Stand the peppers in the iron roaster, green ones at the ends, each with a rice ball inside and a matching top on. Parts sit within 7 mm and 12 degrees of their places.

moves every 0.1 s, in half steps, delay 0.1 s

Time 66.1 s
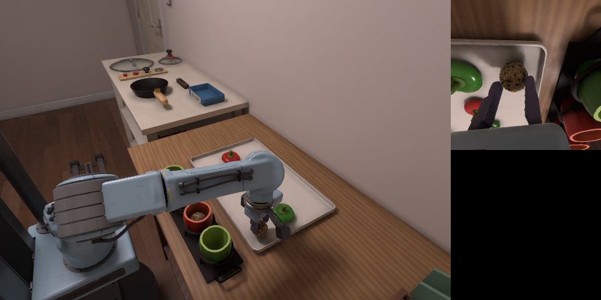C537 R519637346500600500427500431037e444577316

R500460502
R496452500e490486507
R481442489502500498500
R461436476504500496500
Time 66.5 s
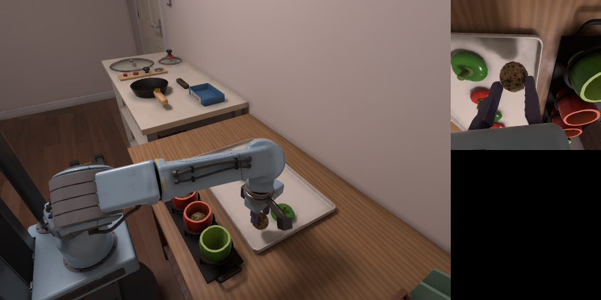C537 R518626345501600500427501431037e441573317

R438438466506500494500
R420448457508500492500
R412464453508500492500
R414480453508500494500
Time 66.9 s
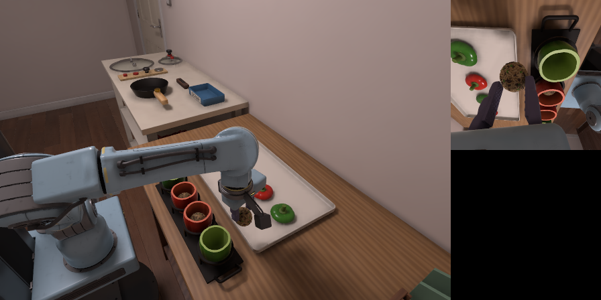C537 R502615337506600505428508431037e420565312

R428502462506500496500
R449524473504500498500
R473540486502500498500
R490548493
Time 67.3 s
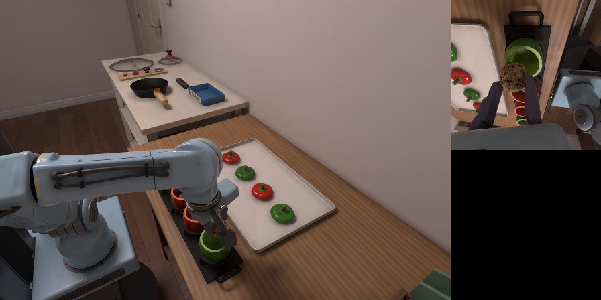C537 R490619331509599509428512432037e407563307

R500544500
R500532500
R500516500
hold
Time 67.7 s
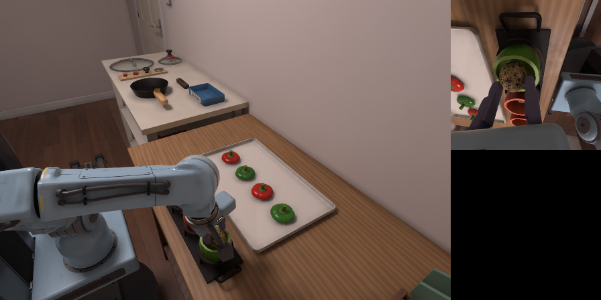C537 R490626331509599509428513432037e408565305

hold
R500506500500498500500
R500510500
R498508498
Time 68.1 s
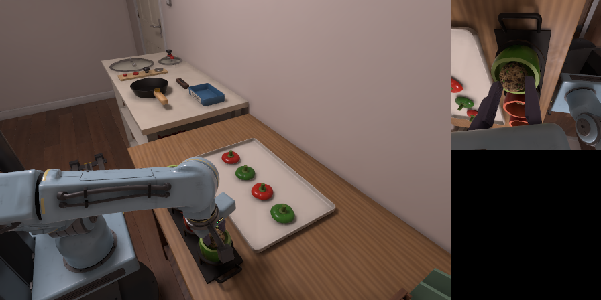C537 R490627330509599509428512431037e408566304

R496504496498500502500
R498506496491500510500
R500506500483500517500
R502504502487500513500
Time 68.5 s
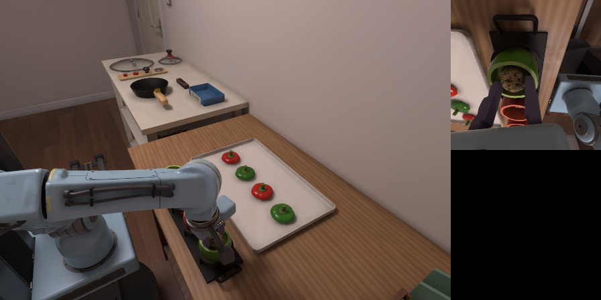C537 R490629330502600503428503431037e411564308

R500500500
hold
hold
R500510502
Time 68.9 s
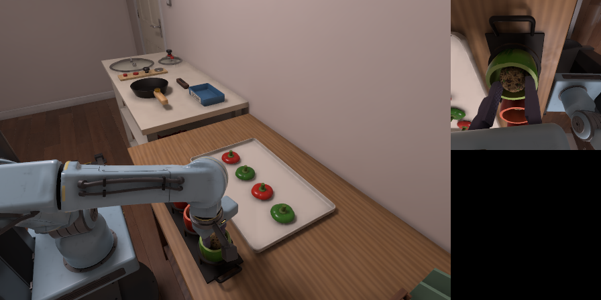C537 R490629330500600501428500431037e412564309

R500518502
R500518500
R500514500
R500510500
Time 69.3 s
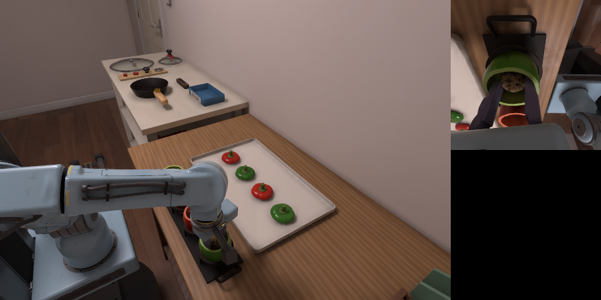C537 R490633330500600501428500431037e413565308

R500506500498500500510
R500502500498500500505
R500500500500500500500
hold
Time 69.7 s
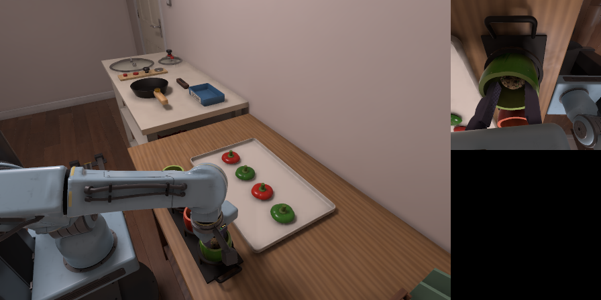C537 R490633330500600500428500431041e414565308

hold
R500498500500500500490
R500498500500500500490
hold
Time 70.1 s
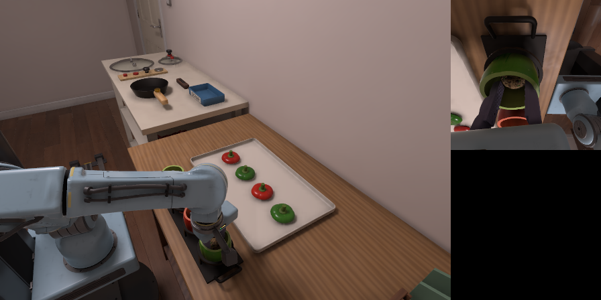C537 R490633330500600500428500431032e413565308

R500500500500500500504
hold
hold
R502490502
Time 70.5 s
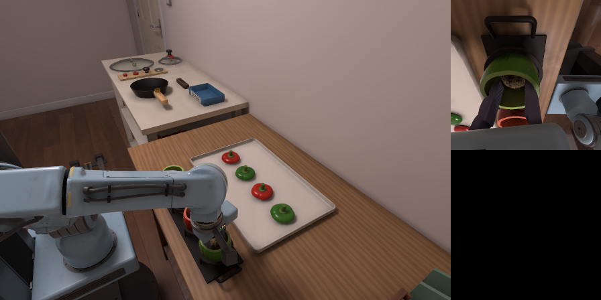C537 R490633330500600500428500431036e413565308

R504478502
R502462502e495494510
R502454502
R515458511498494496500
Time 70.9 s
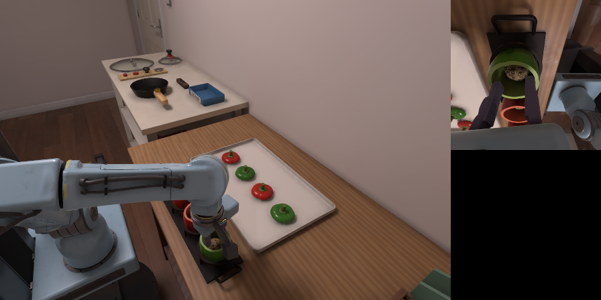C537 R490626330500600500428500431036e412563310

R533468524496488494486
R554482539493482490500
R569494550491476483500
R573502554491474481500e555514513
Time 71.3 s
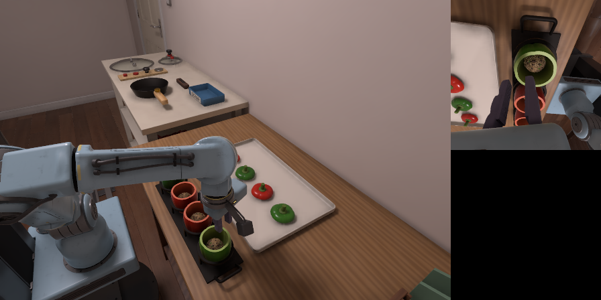C537 R501621338508600496438502422022e420563315

R569508550491472481500
R565510548491472481500
R565512548491472481500
R564514546491472481500
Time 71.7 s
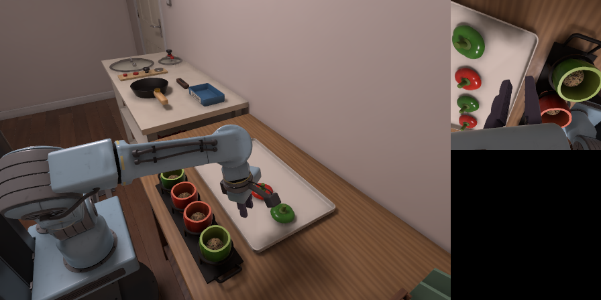C537 R516623349523597492455503411022e431566318

R566518546491472481500e549524513
R571522548491472479500e553530513
R573524550491474481500e555530519
R566526546493478484500e553528519
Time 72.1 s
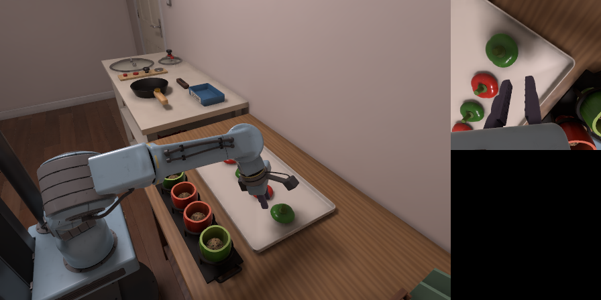C537 R531627359537592492475501403022e443572322

R554528533495484488500e543528514
R535530514496492494500
R520528503
R508516498
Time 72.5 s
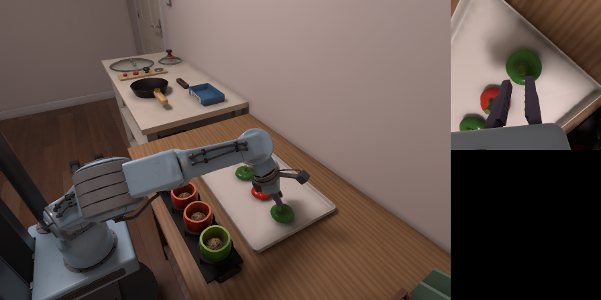C537 R539634364542590492482499402022e450577324

hold
hold
hold
R504508498
R508518496
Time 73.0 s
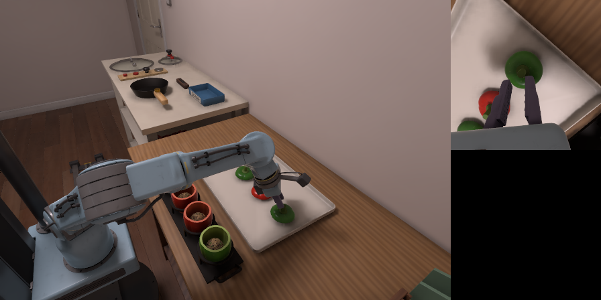C537 R540634363543590492482499402022e450578324

R510522497
R510522499
R508518498
R504510498
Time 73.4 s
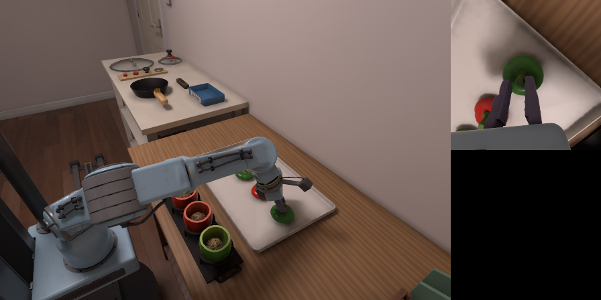C537 R542639363542590492482499402022e453580324

R502502500
hold
hold
R500500498500500500488
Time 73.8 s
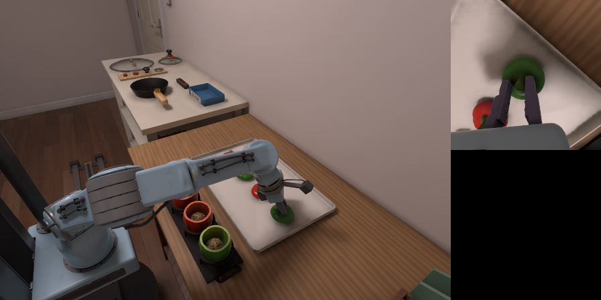C537 R542640363543590492482499402022e453580324

hold
hold
hold
hold
hold
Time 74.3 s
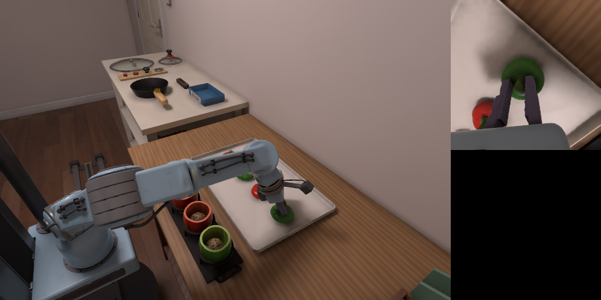C537 R542640363543590492482499402013e453580324

R500500502500500500497
hold
hold
hold
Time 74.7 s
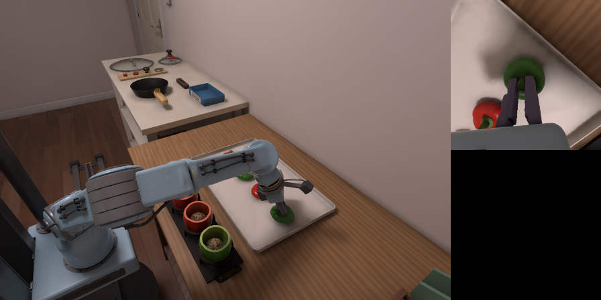C537 R542640363543590492482499402011e453580324

R498488498
R498476500
R500462500e492490502
R498456498
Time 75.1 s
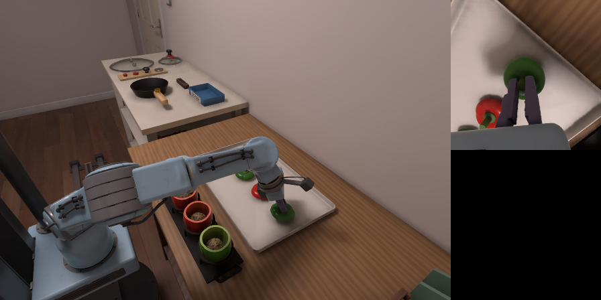C537 R542635363543590492482499402011e452579324

R479454485500502500500
R456456471500506500500
R434460458500510500500e431458472
R423464450500512500500e420458469
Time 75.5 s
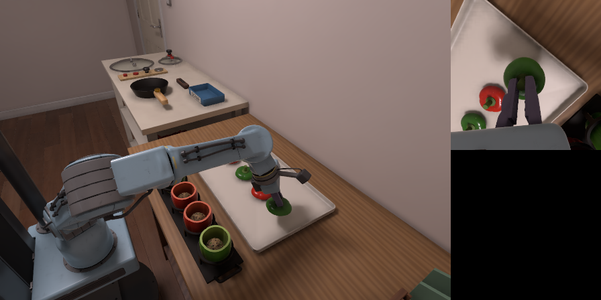C537 R533626357542590490478500402011e442572321

R419468445500514500500e411458475
R415468443500516500500e407458479
R415472445500518500500e407460483
R413474445500518502500e404464489
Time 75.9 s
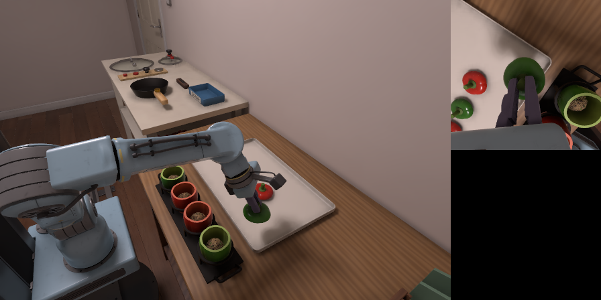C537 R515619345542590486467500406011e422563316

R413478443500516502500e402470491
R415480443500514500500e404478491
R429490452500510500500
R442502461500508502500
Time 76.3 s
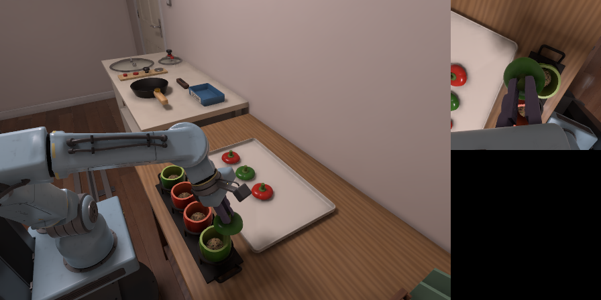C537 R497615334540590481458500409011e402558314

R465518476
R488528493
R500526500
R500514500
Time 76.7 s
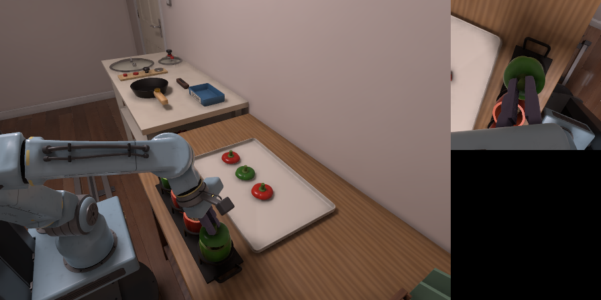C537 R493620331539590481456499410011e399558313

R500506500
hold
hold
hold
R500504500
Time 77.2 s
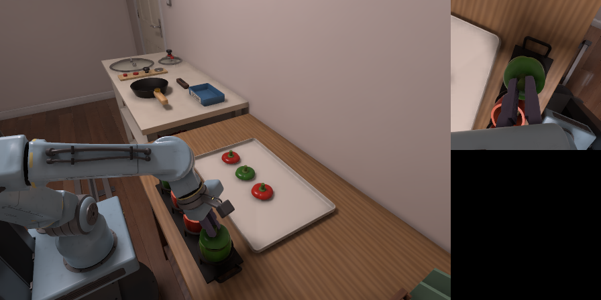C537 R493620331539590481456499410011e399558313

R500510500
R502512500
R502508502
R500506502
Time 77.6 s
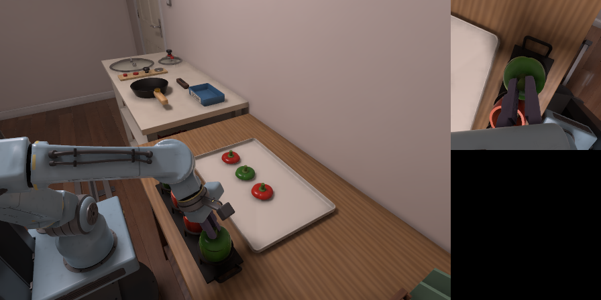C537 R493622331539590481456499410011e400558312

R498504500500500500512
hold
hold
hold
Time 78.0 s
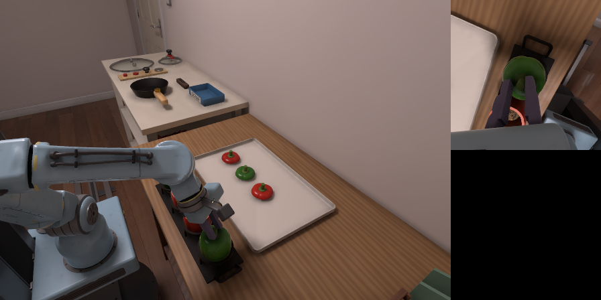C537 R493623331539590481456499410023e400559312

hold
hold
R498482502
R498466506
R503462520500498500500
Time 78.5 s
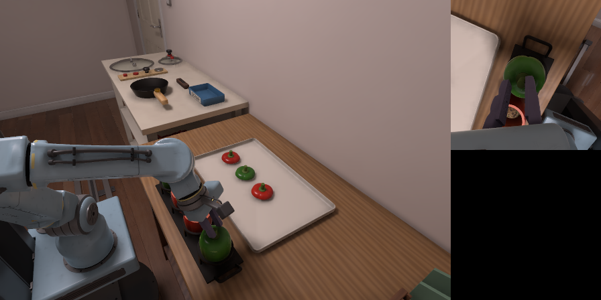C537 R493619332539590481456500410023e398558313

R514466539500494500500
R528476564500488500500
R539488582500484500500
R547498591500482500500
